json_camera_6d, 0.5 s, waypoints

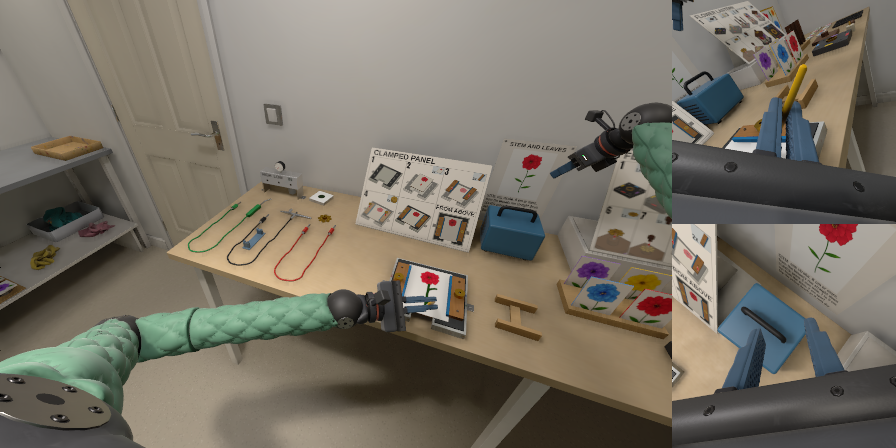R 647 -153 814, -14 31 94, 89 -38 26, 40. L 225 187 673, 100 -5 6, 6 96 -27, 6. Base. Head 25 35. Camera 660, 0 -81 -58
{"right": {"position": [0.647, -0.153, 0.814], "rotation": [-0.439, -0.872, 0.217, 0.887, -0.383, 0.257], "gripper": 0.040}, "left": {"position": [0.225, 0.187, 0.673], "rotation": [0.047, -0.277, -0.960, 0.061, 0.960, -0.274], "gripper": 0.006}, "base": [0.000, 0.000, 0.000], "head": [0.437, 0.612]}

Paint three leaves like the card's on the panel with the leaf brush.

{"right": {"position": [0.647, -0.153, 0.814], "rotation": [-0.440, -0.871, 0.218, 0.887, -0.384, 0.256], "gripper": 0.040}, "left": {"position": [0.207, 0.120, 0.680], "rotation": [0.096, -0.271, -0.958, 0.088, 0.961, -0.263], "gripper": 0.000}, "base": [0.000, 0.000, 0.000], "head": [0.437, 0.612]}
